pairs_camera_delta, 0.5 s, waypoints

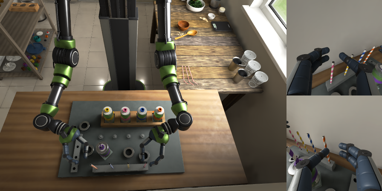R -282 281 729, 51 83 -21, -84 44 -31, 24, tips 0 -21 145, 12 20 147, -12 20 147. L 19 276 696, -46 84 -29, -89 -42 19, 24, tips 0 21 146, 12 -20 147, -12 -20 147. Base. Camera 1808, 6 -51 -86

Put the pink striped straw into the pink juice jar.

R: position x=+0 y=+0 z=+0 grip=-1 thumb thumb_x=+0 thumb_y=+0 thumb_z=+0 index index_x=+0 index_y=+0 index_z=+0 middle middle_x=+0 middle_y=+0 middle_z=+0 | L: position x=-3 y=+26 z=+43 grip=-1 thumb thumb_x=+0 thumb_y=+0 thumb_z=+0 index index_x=+0 index_y=+1 index_z=+0 middle middle_x=+0 middle_y=+0 middle_z=+0 | base forward=+0 left=+0 turn_left=+0.0
